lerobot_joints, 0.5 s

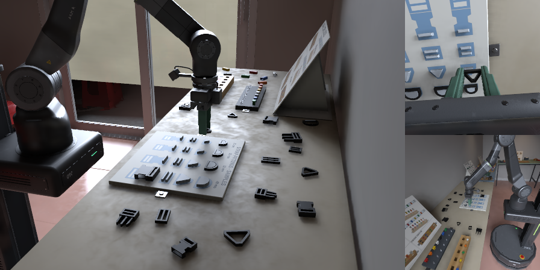R joints -21 36 96 0 48 22, 503 102 51, 0 1 -100, 3 100 1, 28. Torso joints 395. Base. Camera 737 -823 457, -23 88 -41, 97 25 0
{"j1.pos": -21.1, "j2.pos": 36.2, "j3.pos": 95.5, "j4.pos": 0.4, "j5.pos": 48.1, "j6.pos": 22.2, "grip.pos": 26, "t1.pos": 395.4, "forward.pos": 0.0, "left.pos": 0.0, "turn_left.pos": 0.0}

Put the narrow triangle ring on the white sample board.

{"j1.pos": -20.0, "j2.pos": 37.7, "j3.pos": 95.9, "j4.pos": 0.0, "j5.pos": 46.4, "j6.pos": 20.6, "grip.pos": 16, "t1.pos": 395.4, "forward.pos": 0.0, "left.pos": 0.0, "turn_left.pos": 0.0}
